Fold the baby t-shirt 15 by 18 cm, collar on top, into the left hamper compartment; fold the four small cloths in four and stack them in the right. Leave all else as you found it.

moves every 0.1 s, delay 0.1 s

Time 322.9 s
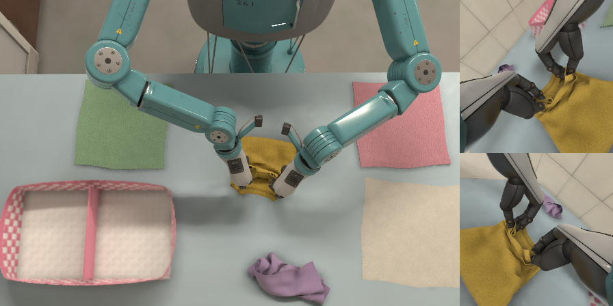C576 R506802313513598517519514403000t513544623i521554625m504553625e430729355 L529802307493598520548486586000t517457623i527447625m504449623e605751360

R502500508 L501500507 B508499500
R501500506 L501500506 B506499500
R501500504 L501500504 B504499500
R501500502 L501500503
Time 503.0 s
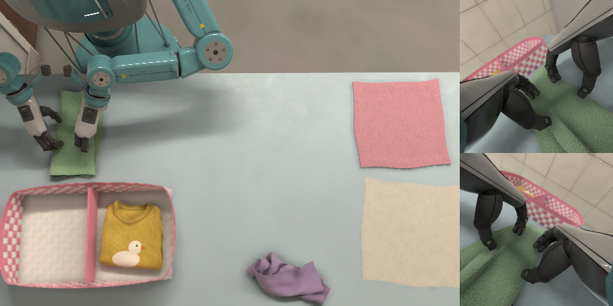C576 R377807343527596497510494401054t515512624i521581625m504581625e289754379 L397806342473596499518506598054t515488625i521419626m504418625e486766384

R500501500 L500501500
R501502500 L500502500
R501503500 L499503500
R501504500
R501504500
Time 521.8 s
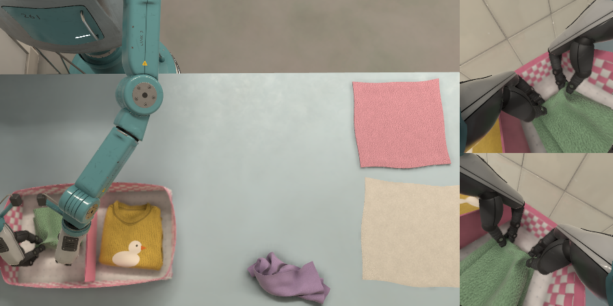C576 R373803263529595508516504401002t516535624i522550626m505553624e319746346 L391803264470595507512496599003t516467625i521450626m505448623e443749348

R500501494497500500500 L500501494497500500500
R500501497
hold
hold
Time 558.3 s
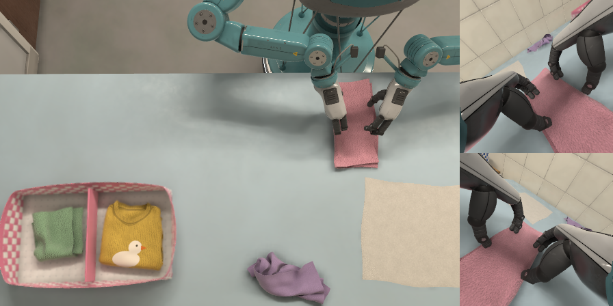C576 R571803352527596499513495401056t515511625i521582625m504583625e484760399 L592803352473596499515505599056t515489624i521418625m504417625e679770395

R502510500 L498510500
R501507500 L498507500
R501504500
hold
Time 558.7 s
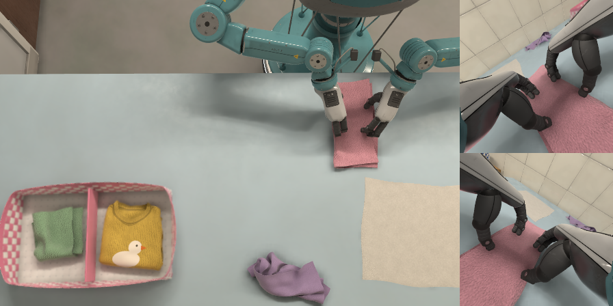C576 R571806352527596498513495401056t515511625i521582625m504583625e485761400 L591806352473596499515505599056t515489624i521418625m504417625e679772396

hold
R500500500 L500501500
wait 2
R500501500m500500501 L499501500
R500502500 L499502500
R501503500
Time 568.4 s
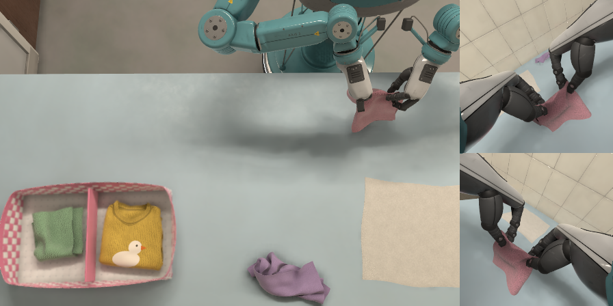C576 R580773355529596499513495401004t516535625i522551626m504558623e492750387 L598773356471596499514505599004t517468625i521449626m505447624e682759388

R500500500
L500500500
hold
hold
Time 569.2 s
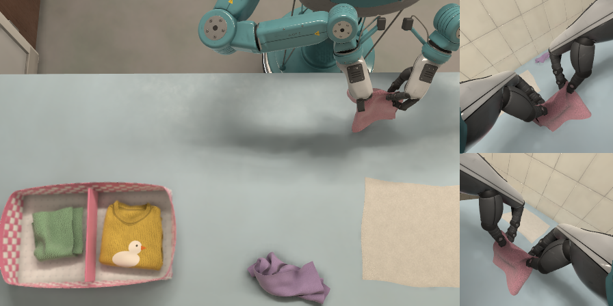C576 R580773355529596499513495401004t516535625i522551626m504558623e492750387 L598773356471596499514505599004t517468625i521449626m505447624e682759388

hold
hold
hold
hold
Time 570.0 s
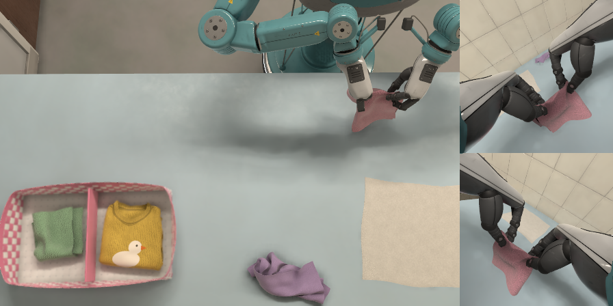C576 R580773355529596499513495401004t516535625i522551626m504558623e492750387 L598773356471596499514505599004t517468625i521449626m505447624e682759388

hold
hold
hold
hold
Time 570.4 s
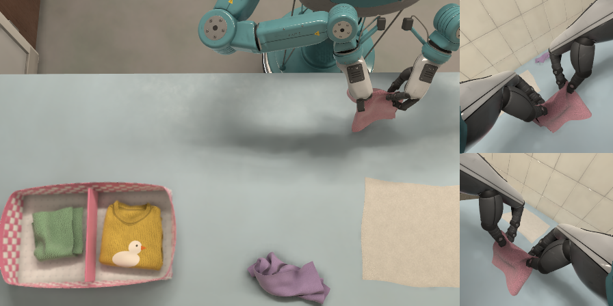C576 R580773355529596499513495401004t516535625i522551626m504558623e492750387 L598773356471596499514505599004t517468625i521449626m505447624e682759388

hold
hold
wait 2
B500498500
B501494500
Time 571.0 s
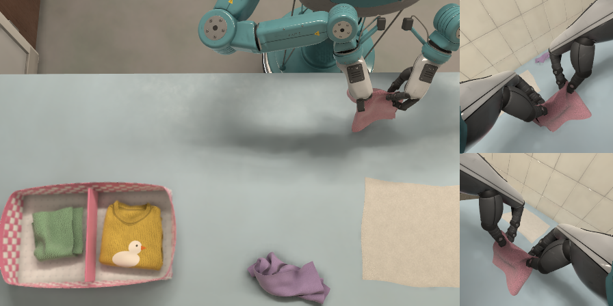C576 R579773355529596499513495401004t516535625i522551626m504558623e491750387 L598773356470596499514505599004t517468625i521449626m505447624e682759388

B501489500
B502483500
B503478500
B504473500
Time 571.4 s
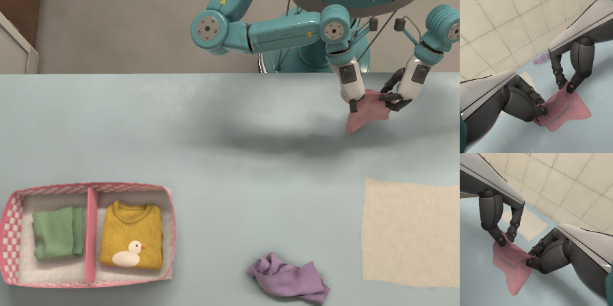C576 R574773355529596499513495401004t516535625i522551626m504558623e487750386 L593773355470596499514505599004t517468625i521449626m505447624e678759388

B504467499
B504462499
B505458500
B506454500
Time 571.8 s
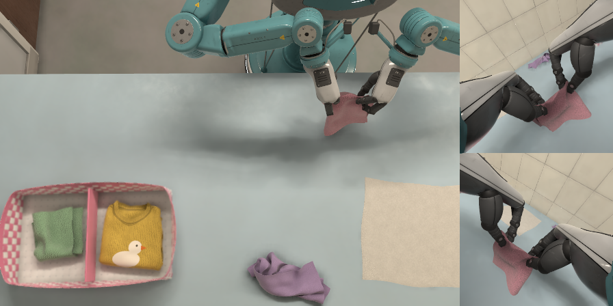C576 R555773353529596499513495401004t516535625i522551626m504558623e468750384 L574773353470596499514505599004t517468625i521449626m505447624e658759385

B506450500
B506446500
B507443499
B508440499
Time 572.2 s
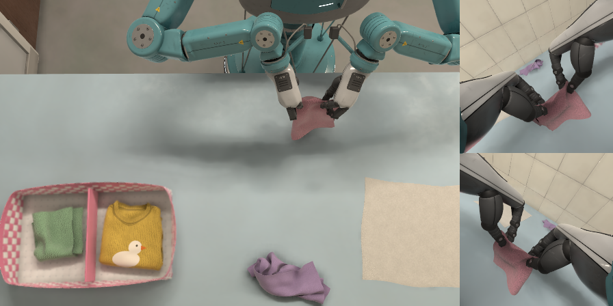C576 R531773350529596499513495401004t516535625i522551626m504558623e443750381 L550773350470596499514505599004t517468625i521449626m505447624e634759382

B508437499
B508435500
B508433500
B508431499
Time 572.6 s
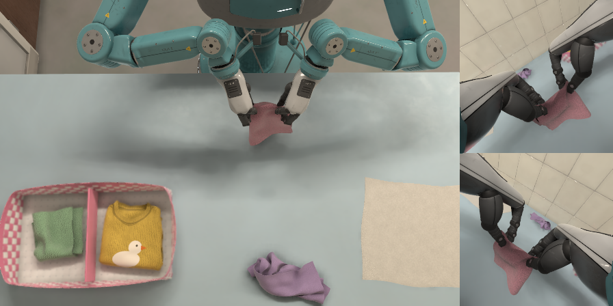C576 R502773346529596499513495401004t516535624i522551626m504558623e414750378 L521773346470596499514505599004t517468625i521449626m505447624e605759378

B508430499
B509429500
B509429500
B509429499
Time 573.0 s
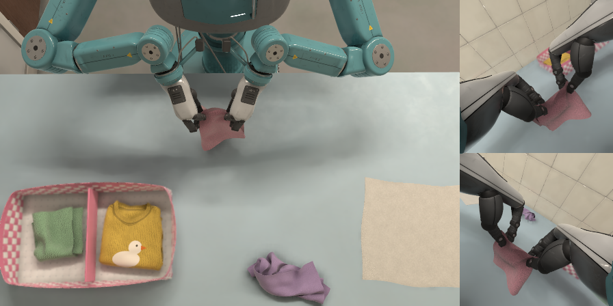C576 R470773342529596499513495401004t516535624i522551626m504558623e382750374 L488773342471596499514505599004t517468625i521449626m505447624e573759374

B508430499
B508431500
B508433500
B508435499
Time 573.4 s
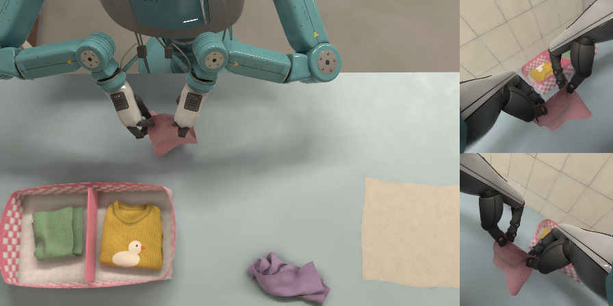C576 R438773338529596499513495401004t516535624i522551626m504558623e351750370 L457773338471596499514505599004t517468625i521449626m505447624e541759370

B508437499
B508439499
B507442500
B507446500
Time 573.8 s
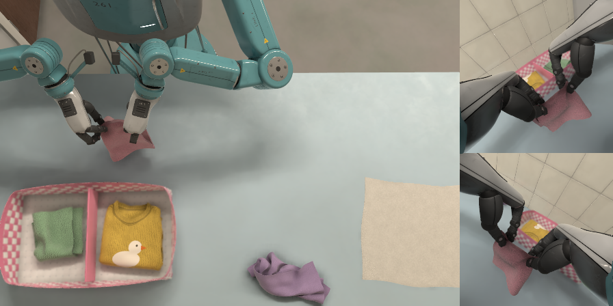C576 R413773335529596499512495401004t516535624i522551626m504558623e329750368 L432773335471596500515505599004t517468625i521449626m505447624e520759367

B506450500
B506453499
B505457499
B504462500
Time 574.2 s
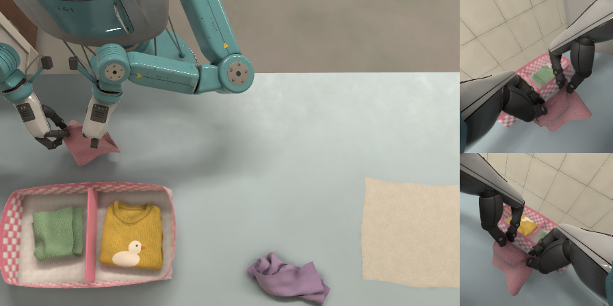C576 R388773332529596499512495401004t516535624i522551626m504558623e301750365 L407773332471596500515505599004t517468625i521449626m505447624e492759364

B504468500
B504473500
B503477500
B502482500
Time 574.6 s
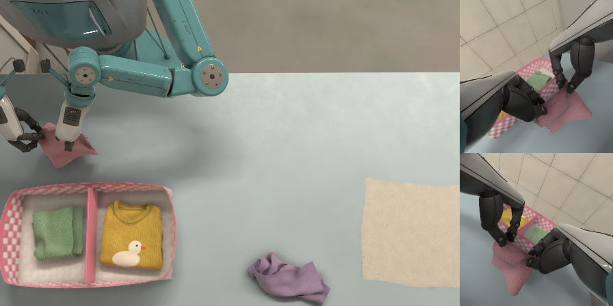C576 R376773330529596499512495401004t516535624i522551626m504558623e288750363 L395773330471596500515505599004t517468625i521449626m505447624e479759362

B501488500
B501494500
hold
hold
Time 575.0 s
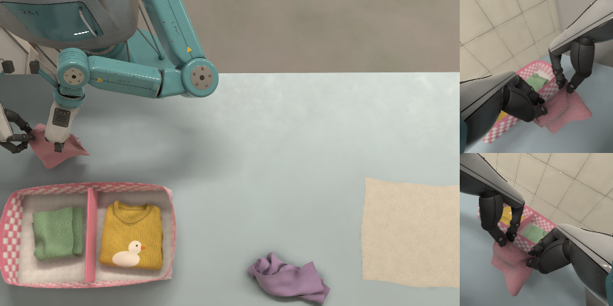C576 R372773330529596499512495401004t516535624i522551626m504558623e285750363 L391773330471596500515505599004t517468625i521449626m505447624e476759362

hold
hold
hold
hold
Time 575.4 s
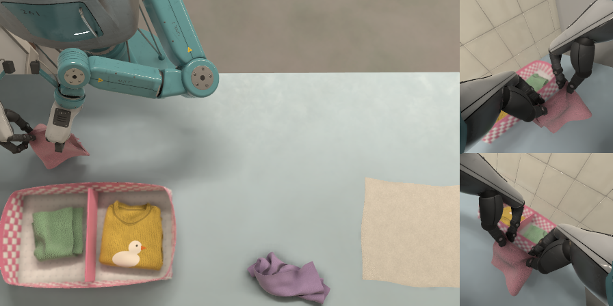C576 R373773330529596499512495401004t516535624i522551626m504558623e285750363 L391773330471596500515505599004t517468625i521449626m505447624e476759362

hold
hold
hold
hold
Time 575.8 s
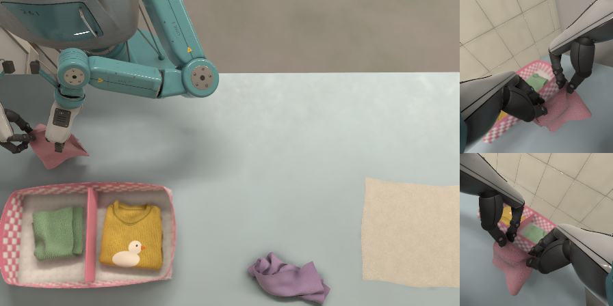C576 R373773330529596499512495401004t516535624i522551626m504558623e285750363 L391773330471596500515505599004t517468625i521449626m505447624e476759362

hold
hold
hold
hold
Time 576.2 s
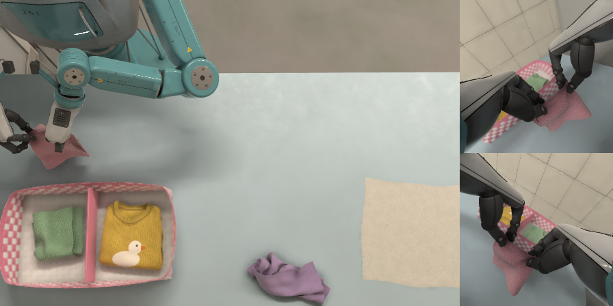C576 R373773330529596499512495401004t516535624i522551626m504558623e285750363 L391773330471596500515505599004t517468625i521449626m505447624e476759362

hold
hold
hold
hold
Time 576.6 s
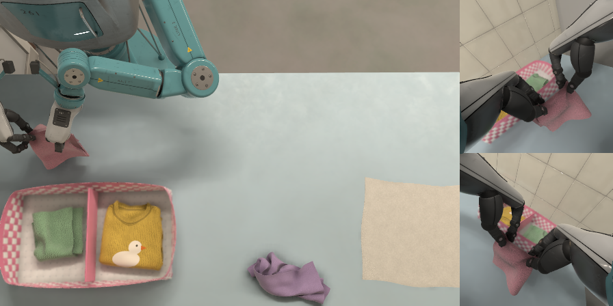C576 R373773330529596499512495401004t516535624i522551626m504558623e285750363 L391773330471596500515505599004t517468625i521449626m505447624e476759362

hold
hold
hold
R500500499 L500500499
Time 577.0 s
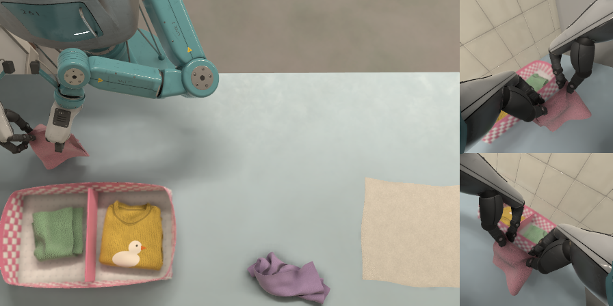C576 R373773330529596499512495401004t516535624i522551626m504558623e285750363 L391773330471596500515505599004t517468625i521449626m505447624e476759362

R500500496501500500500 L500500496501500500500
R500500492502500500500 L500500492502500500500
R501500486503500500500 L500500486503500500500
R501500480504499499500 L500500480504500500500
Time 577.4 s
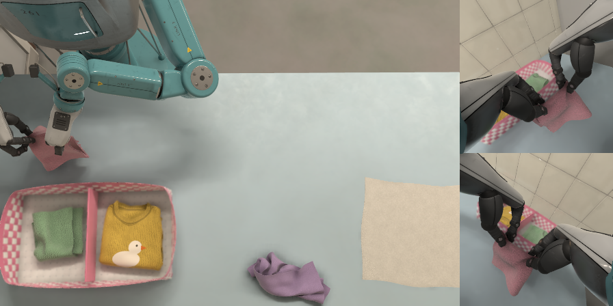C576 R373773327529596501512498401004t516535625i522551626m504557623e286749362 L391773327471596502515502599004t517468625i521449626m505447624e475758361

R500500475505499499500 L500500476505500500500
R500500474506499500500t503533485 L501500474505500500500
R501500474505500500500 L500500474505500501500
R501500475505500500500 L500500475505500501500
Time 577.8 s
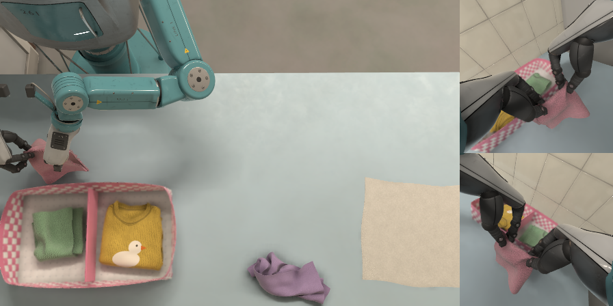C576 R373773316529595509513506401004t516535625i522551626m504557623e289747359 L391773316470595510515495599004t517468625i521450626m505447624e473756358

R500501478505500499500 L500502478505500500500
R500502480505500499500 L500503480505500500500
R500504481505500500500 L500504481505499500500
R500506481505500500500 L500506481505499500500
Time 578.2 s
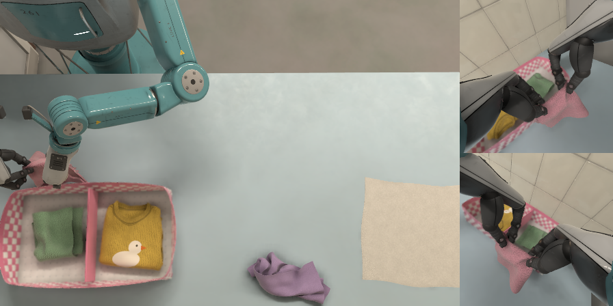C576 R373774307530594517514513402004t516535625i522551626m504557622e292746357 L391774307470594517515487598004t517468625i521450626m505447623e469754356

R500507481504500500500 L501507481505500500500
R499507482503500500500 L501506482504500500500
R500507482502500500500 L500506482502500500500
R500506482e508496495 L500507483501500500500
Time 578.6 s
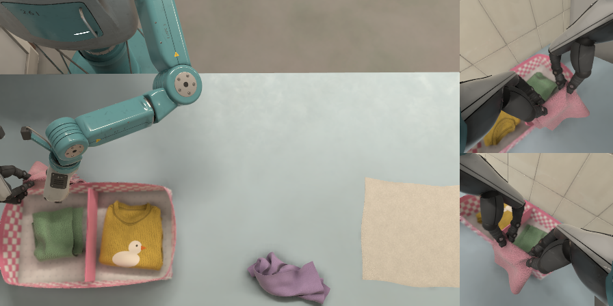C576 R373777301530593522514518403004t516535625i522551626m504557622e296746355 L391777301470593523514481597004t517468625i521450626m505447623e466753354

R500506483501500500500 L500507483
R500507483 L500507483
R500508484 L500507484500500500500
R500507484 L500507484
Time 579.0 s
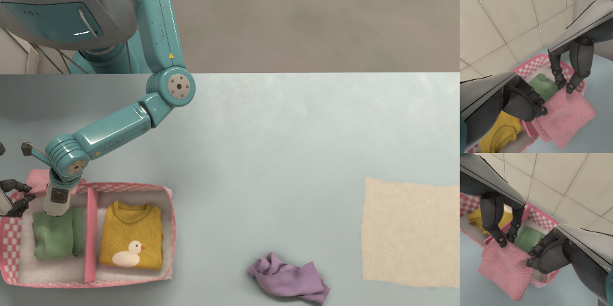C576 R373780293530592523514520403004t516535625i522551626m504557622e300745353 L391780293470593523515480597004t517468625i521450626m505447623e462752353

R500507484 L500508484
R500508485 L500508485500500500500
R500508486500500500500 L500508486
R500508486 L500507486
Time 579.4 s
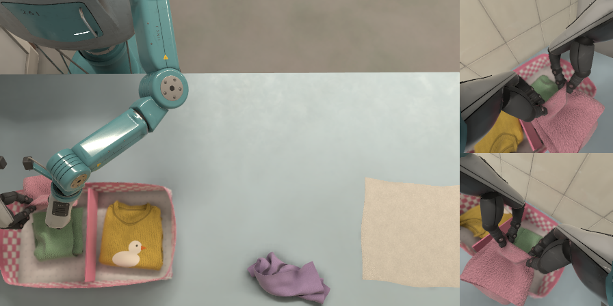C576 R373783287530592523514520403004t516535625i522551626m504557622e304745352 L391783287470592524515480597004t517468625i521450626m505447623e458751351

R500508485 L500508486
R500507485 L500508485
R500507486499501500500 L500508486499500500500
R500507486498501500500 L500507486498500500500
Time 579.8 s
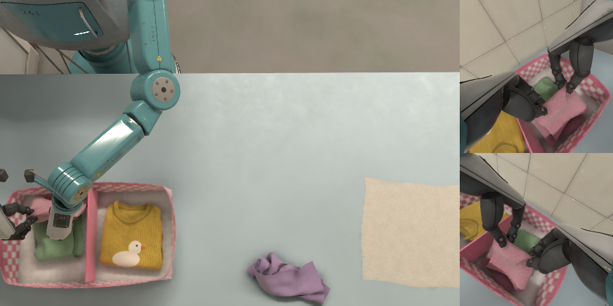C576 R373787280530592523514520403004t516535625i522551626m504557622e310745350 L391787280470593524515480597004t517468625i521450626m505447623e452749350

R500508486497501500500 L500507486497500500500
R500508486497501500500 L500508486497500500500
R500509487496501501500 L500509486496501500500
R500509487495501501500 L500509486496501500500
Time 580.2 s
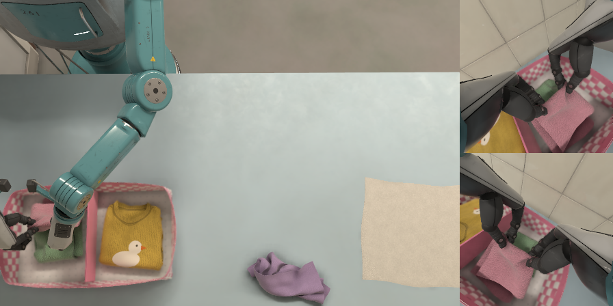C576 R373790274530594519512516402004t516535625i522551626m504557622e314745349 L391790274470593520516484598004t517468625i521450626m505447623e448748349

R500509488495501500500t503533485 L500509487495501500500
R500509488495500500500 L500509487495500500500
R500508488495500500500m500497499 L500508488495500500500
R500507488495500500500 L500507488495500500500
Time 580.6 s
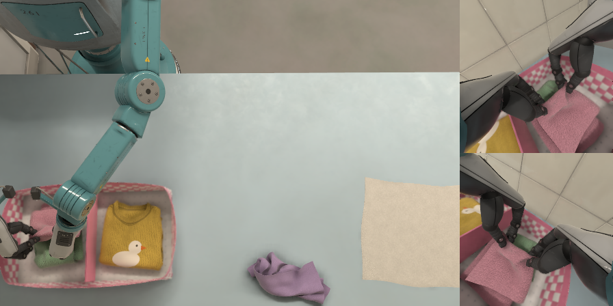C576 R373794269530595513512510401004t516536625i522551626m504557623e317746349 L391794268470594515516490598004t517468625i521450626m505447623e445748349

R500507489496500500500 L500506489495500500500
R500506490496500500500t503533485 L500506490496500500500
R500505490496500500500 L500505490496500500500
R499505491496500500500 L499504491496500500500
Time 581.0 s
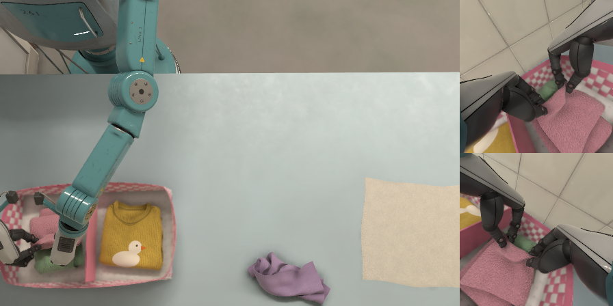C576 R373796264530595507512504401004t516536625i522552626m504558623e321746349 L391796264470595509517496599004t517468625i521450626m505447624e441747349

R500503493497501500500i496475487m501496498 L500503493497500500500
R500503495498501500500 L500502495498500500500
R500502497498500500500
L500501499499499500500
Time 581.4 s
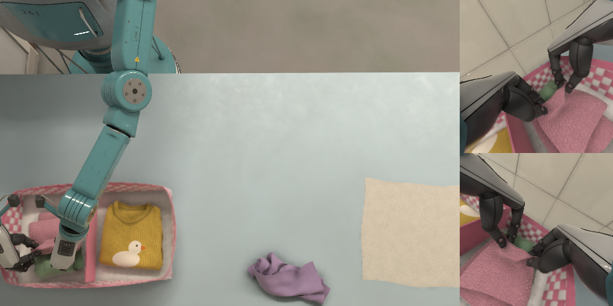C576 R373797261530595503511500401004t516536625i522552626m505558623e323746349 L391797261470595505517500599004t517468625i521450626m505447624e438745349

hold
hold
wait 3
L501500500
hold
